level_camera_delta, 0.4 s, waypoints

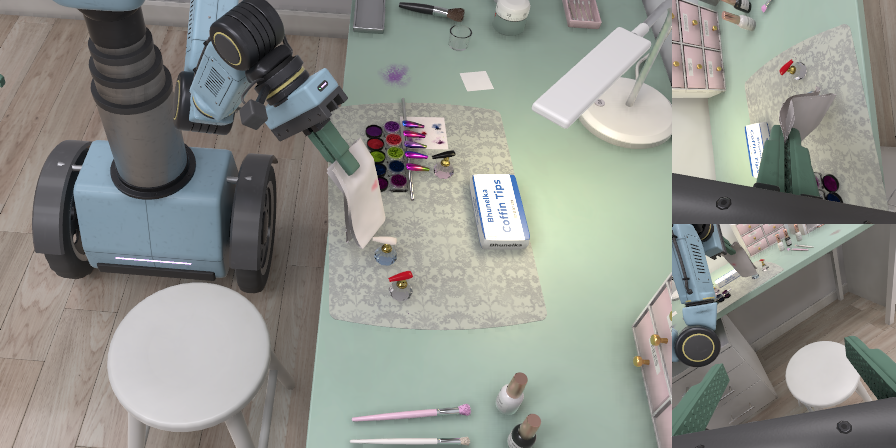R -497 672 723, 86 36 -36, -43 15 -89, 110. L 34 662 619, 61 67 -41, -57 74 36, 2. Camera 1569, 2 79 62, 100 -3 0

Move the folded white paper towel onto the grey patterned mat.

R500500500 L628484512503465505498
